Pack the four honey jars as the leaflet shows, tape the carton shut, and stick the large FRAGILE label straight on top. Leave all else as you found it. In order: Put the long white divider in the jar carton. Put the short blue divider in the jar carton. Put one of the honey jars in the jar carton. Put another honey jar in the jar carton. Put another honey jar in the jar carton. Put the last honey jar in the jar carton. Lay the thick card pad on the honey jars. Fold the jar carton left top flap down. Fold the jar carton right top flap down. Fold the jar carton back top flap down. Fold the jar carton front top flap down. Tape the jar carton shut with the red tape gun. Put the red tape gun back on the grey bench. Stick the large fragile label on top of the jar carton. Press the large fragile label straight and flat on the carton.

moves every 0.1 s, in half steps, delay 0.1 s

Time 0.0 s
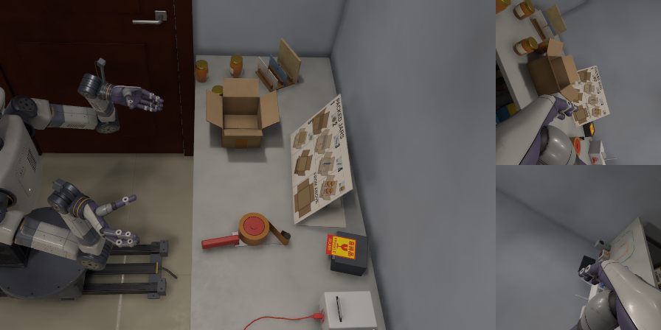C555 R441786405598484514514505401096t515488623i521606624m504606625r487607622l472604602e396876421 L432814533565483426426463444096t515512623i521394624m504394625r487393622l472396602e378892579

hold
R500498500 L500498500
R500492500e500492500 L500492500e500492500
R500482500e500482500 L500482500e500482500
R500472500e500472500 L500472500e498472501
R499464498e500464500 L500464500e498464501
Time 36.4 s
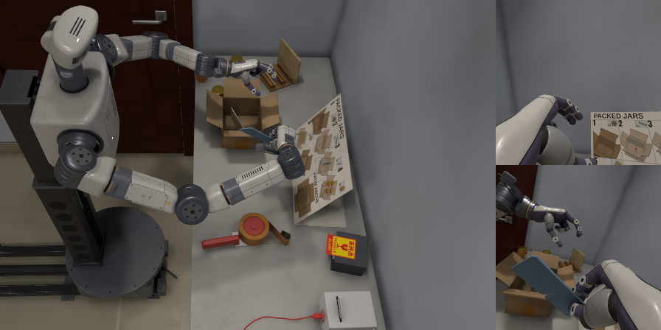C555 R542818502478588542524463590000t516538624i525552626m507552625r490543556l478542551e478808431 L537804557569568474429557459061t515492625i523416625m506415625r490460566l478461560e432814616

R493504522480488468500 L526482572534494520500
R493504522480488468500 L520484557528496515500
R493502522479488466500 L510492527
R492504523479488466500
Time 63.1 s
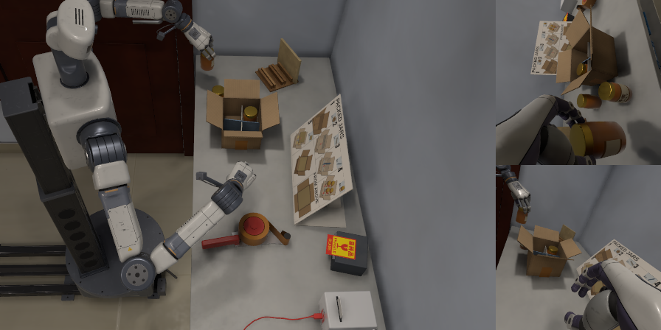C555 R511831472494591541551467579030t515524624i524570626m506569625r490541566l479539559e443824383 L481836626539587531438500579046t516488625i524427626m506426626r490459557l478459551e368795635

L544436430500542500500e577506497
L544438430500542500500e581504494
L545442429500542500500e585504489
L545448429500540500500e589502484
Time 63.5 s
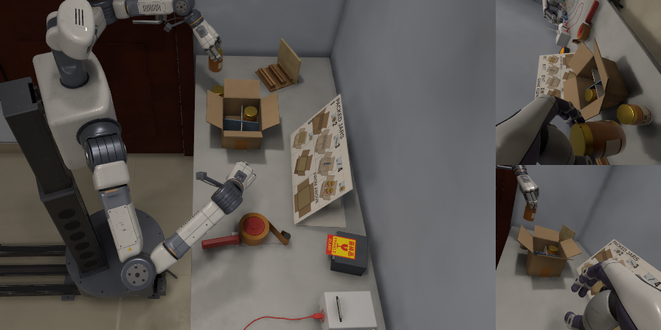C555 R511831472494591541551467579030t515524624i524570626m506569625r490541566l479539559e444824383 L491822610547587517466500594046t516488624i524427626m506426626r490458556l478458551e387797633

L546458426500540500500e591500480
L545470424498540501500e592500474
L548480422500542500500e593498469
L549492424500542500500
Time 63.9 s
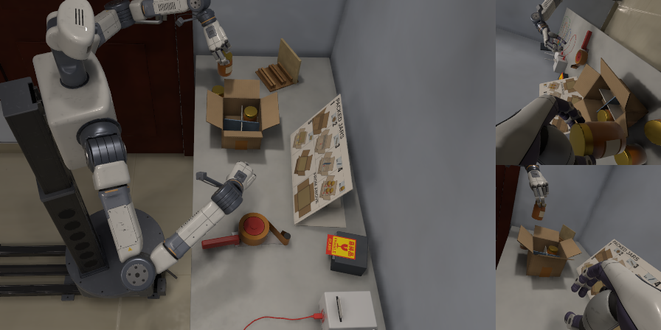C555 R511831472494591541551467579030t515524624i524570626m506569625r490541566l479539559e443824383 L499816597550587505490500599046t516488624i524427626m506426626r490458556l478458551e400797630

L551504420500542500500t500470493r500499499
L551514420500542500500
L553520416500542500500
L552526417500540500500
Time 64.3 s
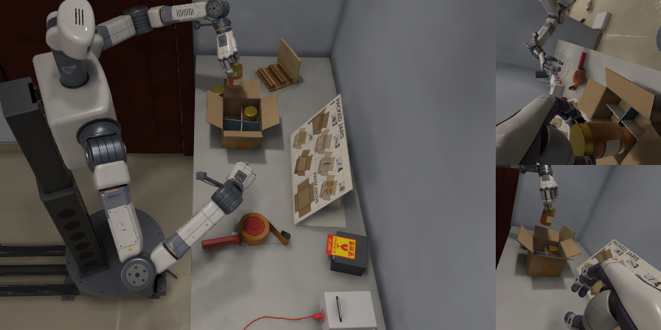C555 R511831472494591541551467579030t515524624i524570626m506569625r490541566l479539559e443824383 L509816581549587491518500598046t516488624i524427626m506426626r490457556l478458551e418798622

L553528416500540500500
L553528419500540497500
L551530423502542499500
L547534428500540500500
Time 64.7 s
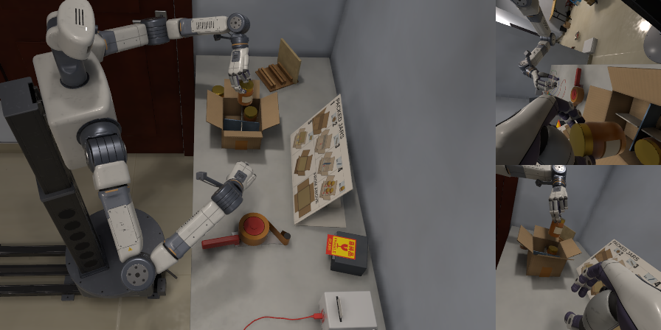C555 R511831471494591541551467579030t515524624i524570626m506569625r490541566l479539559e443824383 L519822565545587478544500590046t515488624i524427626m506426626r490457556l478458551e435798608

L534546447500526500500e552488431
L518556470500512500500e523506459
L504542492e504512488
L498518501e500506497
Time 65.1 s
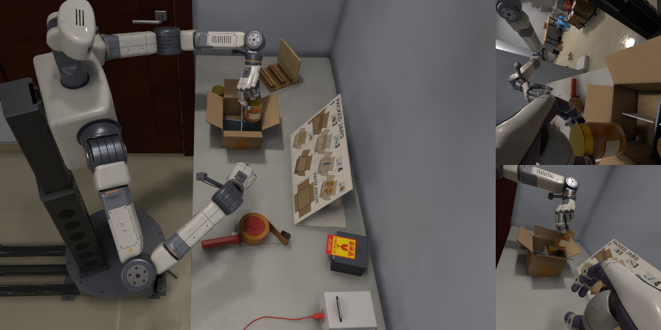C555 R511832471494591542551467579030t515524624i524570626m506569625r490541566l479539559e444824383 L526830553539587470561500579046t515488624i524427626m506426626r490457556l478458551e446796594

hold
hold
hold
L498516501502500499500
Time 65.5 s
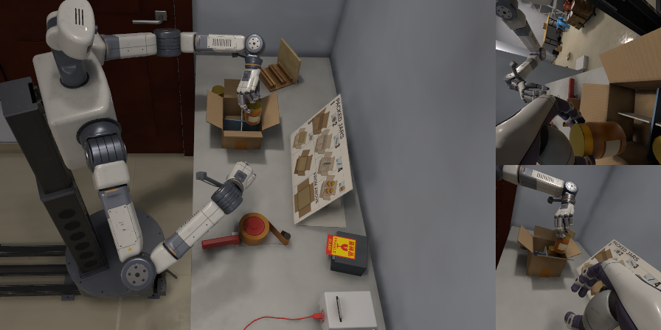C555 R511831471494591541551467579030t515524624i524570626m506569625r490541566l479539559e443824383 L526833553539587470561500579046t515488624i524427626m506426626r490457556l478458551e446797593

L497532502
L500546497503500500500
L507546490
L508550487
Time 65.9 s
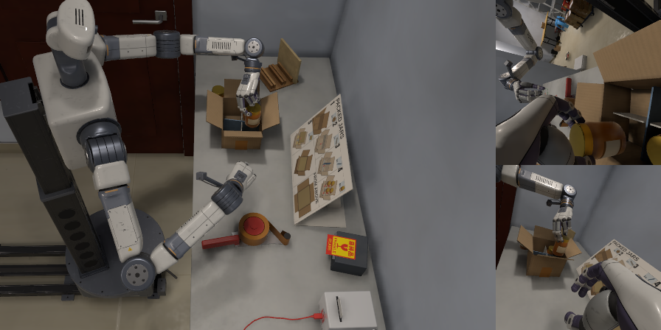C555 R511831472494591541551467579030t515524624i524570626m506569625r490541566l479539559e443824383 L526838554539587470561499579046t515488624i524427626m506426626r490457556l478458551e446799593

L504550492
L497552502
L493554510
L490558517
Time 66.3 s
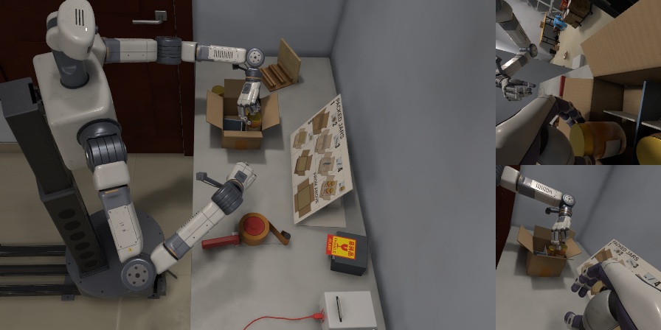C555 R511831471494591541551467579030t515524624i524570626m506569625r490541566l479539559e443824383 L527849552539587471561499579046t515488624i524427626m506426626r490457556l478458551e446802589

L488556518
L492546513
L494534509
L497524502
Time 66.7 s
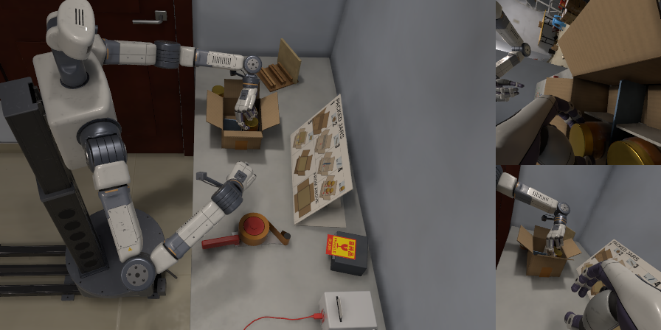C555 R511831471494591541551467579030t515524624i524570626m506569625r490541566l479539559e443824383 L525860555539587471561499579046t515488624i524427626m506426626r490457556l478458551e445807588

L498518501
L500510500
hold
hold
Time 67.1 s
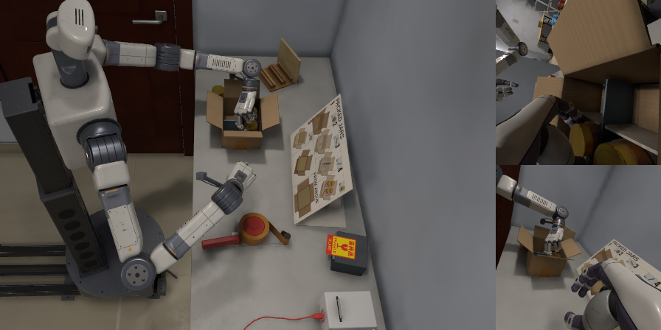C555 R511831471494591541551467579030t515524624i524570626m506569625r490541566l479539559e443824383 L525864556539587471561499579046t515488624i524427626m506426626r490457556l478458551e445808586

Lt499470494m500515495
hold
L499498498t500484498i499508498m500508497
Lt501500500i500499500m499500500
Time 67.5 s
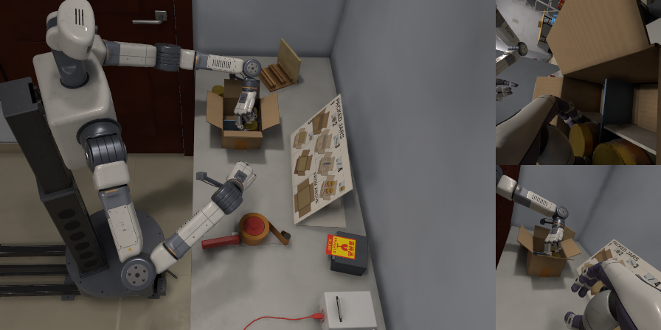C555 R511831471494591541551467579030t515524624i524570626m506569625r490541566l479539559e443824383 L525864556539587471561499579046t514488624i524427626m506426626r490457556l478458551e445808586

Lt501502500i500497500m500498500
Lt501504500i500496500m500496500
Lt500507500i500488500m500489500r500501502l500501501
Lr500502506l501503503
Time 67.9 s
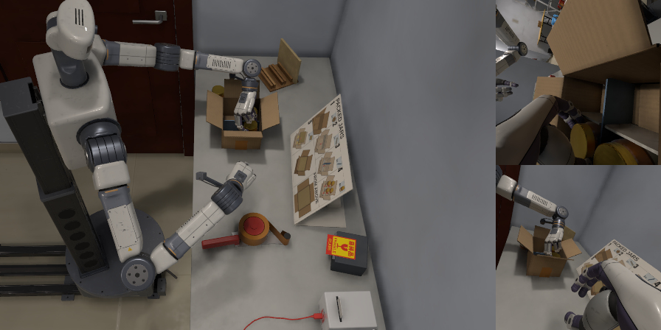C555 R511831471494591541551467579030t515524624i524570626m506569625r490541566l479539559e443824383 L525864555539587471561499579053t515492624i524424626m506423626r490457556l478458551e445808586

Lt500501500i499493500m500494500r500501504l500502505
Lt500497500r500503504
L500492500t500496500m501500499r500501505l500500502
L500472500l500499503
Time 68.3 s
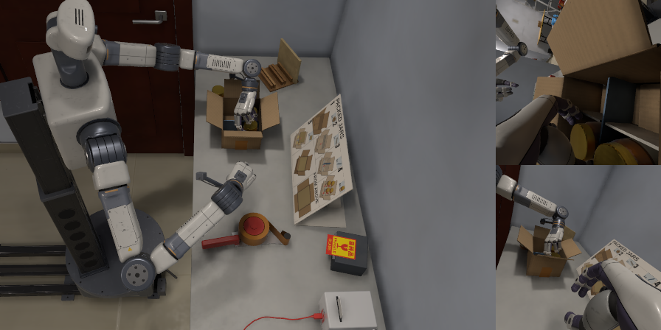C555 R511831471494591541551467579030t515524624i524570626m506569625r490541566l479539559e443824383 L525864555539587471561499579064t515494624i523415626m506415626r490460561l478461556e445808587

L500450500e496482522
L501436502r500500502l500500503e496476525
L498428501r500500501e497474527
L497422502e494474526
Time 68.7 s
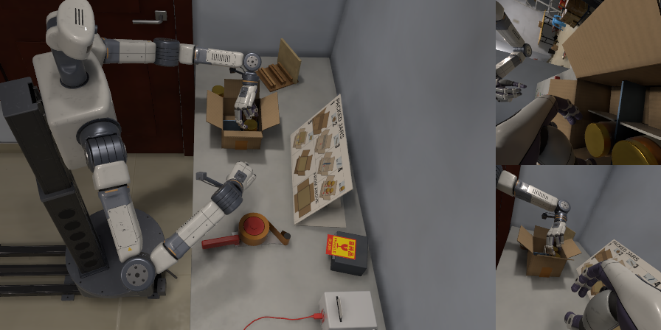C555 R511831471494591541551467579030t515524624i524570626m506569625r490541566l479539559e443824383 L525854555540587471561499579062t515492624i523415626m507415625r490460565l478460559e444805590

L492420503502494503500l501500501
L486430505506486513500
L481442504511476522500
L477450506513472525500
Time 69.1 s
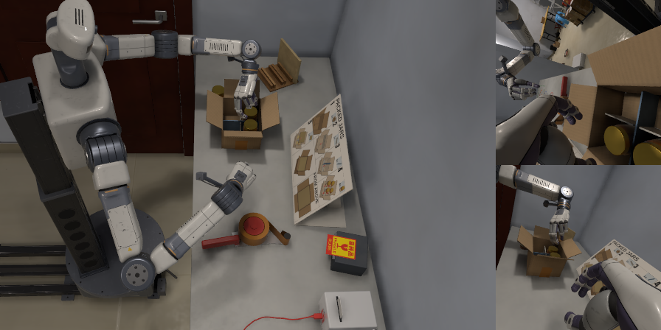C555 R511831471494591542551467579030t515524624i524570626m506569625r490541566l479539559e443824383 L523839557535591478554500584062t515492624i523415626m507415625r490460566l479461560e443800596

L476456507513470525500
L474460508513472525500
L475464510514472527500
L477466509514472527500
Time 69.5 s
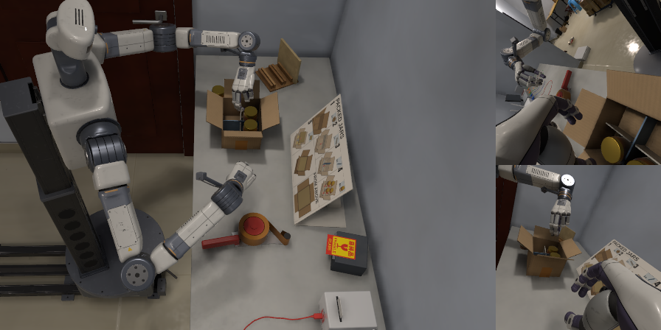C555 R511831471494591542551467579030t515524624i524570626m506569625r490541566l479539559e443824383 L518832558524597490539500592062t515492624i523415626m507415625r490460566l479461560e442797600

L478468511515470524500
L479470512514466520500e489476522
L480472514513464515500
L480476514512464514500
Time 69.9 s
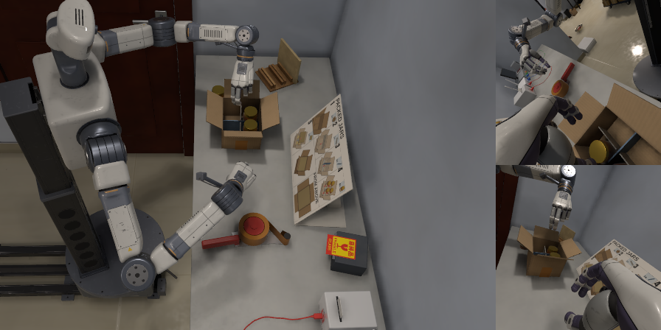C555 R511831471494591542551467579030t515524624i524570626m506569625r490541566l479539559e443824383 L513825561510599503519495598062t515492624i523415626m507415625r490460566l479461560e441792602

L480478514512464514500
L483480514512464514500
L486484515512462514500
L486486515512462514500
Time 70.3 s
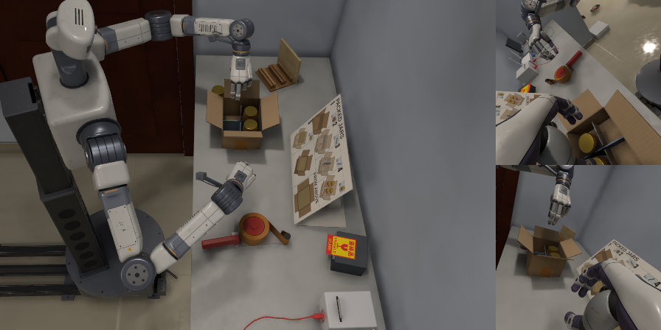C555 R511831471494591542551467579030t515524624i524570626m506569625r490541566l479539559e443824383 L509821564499599513496487599062t515492624i523415626m507415625r490460566l479461560e438789607

L485488518512462514500
L485490518511464512500
L487492519510462507500
L487494516509462506500e479490522
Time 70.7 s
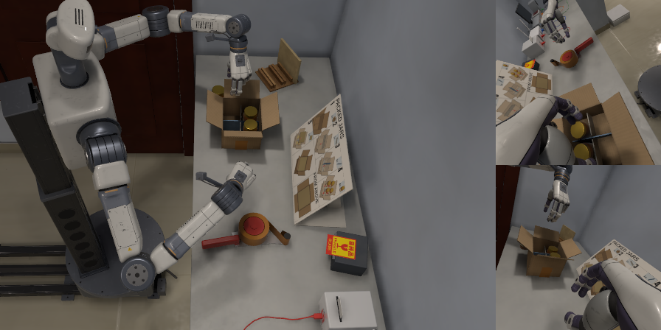C555 R511831471494591542551467579030t515524624i524570626m506569625r490541566l479539559e443824383 L506819568487597519472478594062t515492624i523415626m507415625r490460566l479461560e436787610

L488496518508460504500e477490523
L488498518507460503500e479490522
L492500516506468501500
L496500508504482502500
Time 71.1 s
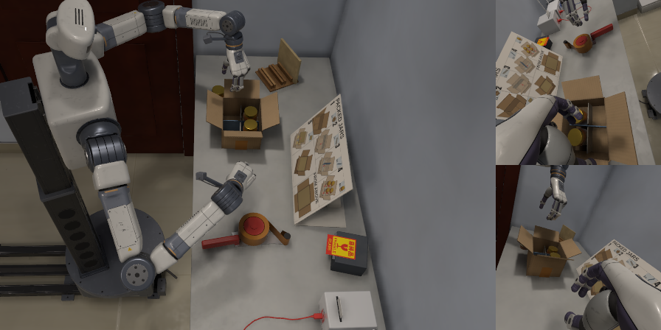C555 R511831471494591542551467579030t515524624i524570626m506569625r490541566l479539559e443824383 L503818571479596519449473582062t515492624i523415626m507415625r490460566l479461560e432785614

hold
L502500499500500500500
hold
L498502501500498500500
